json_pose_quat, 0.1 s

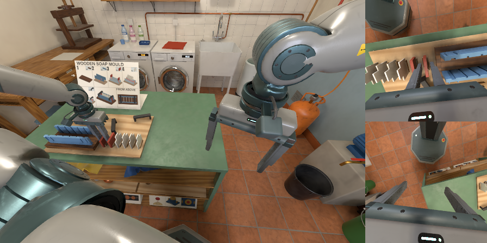R 362 12 1118, 0 0 -100, 0 100 0, 128. L 310 597 901, 1 0 -100, -41 91 0, 28. Camera 126 42 1437, 63 34 -70, 47 -88 0
{"right": {"position": [0.362, 0.012, 1.118], "rotation": [0.001, 0.000, -1.000, 0.001], "gripper": 0.128}, "left": {"position": [0.310, 0.597, 0.901], "rotation": [0.003, -0.208, 0.978, -0.001], "gripper": 0.028}}

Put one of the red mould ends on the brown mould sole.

{"left": {"position": [0.311, 0.597, 0.900], "gripper": 0.000}}
